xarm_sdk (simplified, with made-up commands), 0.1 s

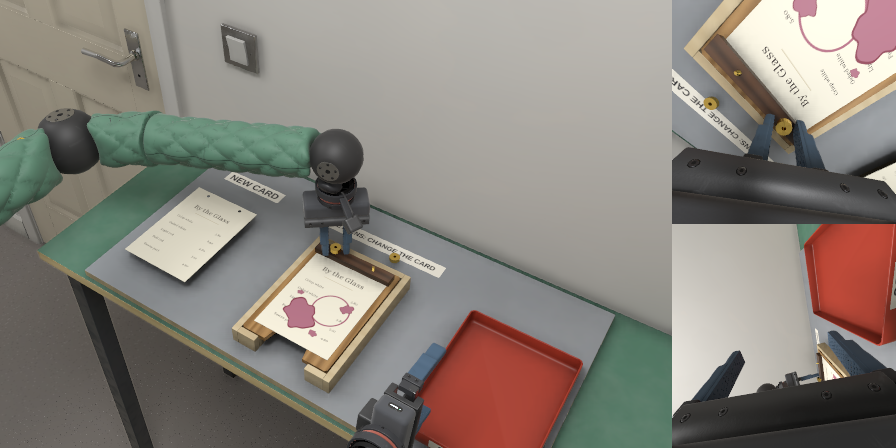R 770 -305 181, 93 34 -16, -15 -5 -99, 110. L 886 58 77, 0 0 -100, -85 52 0, 27. Base. Camera 331 -679 1026, 43 57 -69, 80 -60 0
right.set_servo_cartesian([770.2, -304.9, 181.0, -99.0, 0.1, -70.1])
right.set_gripper_position(850)
left.set_servo_cartesian([886.2, 57.8, 77.0, 179.9, -0.1, -121.3])
left.set_gripper_position(206)
base.move(0.0, 0.0, 0.0)

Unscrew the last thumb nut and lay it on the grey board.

right.set_servo_cartesian([770.2, -304.9, 181.1, -99.0, 0.1, -70.1])
left.set_servo_cartesian([886.4, 58.8, 77.4, 179.8, -0.1, -150.8])
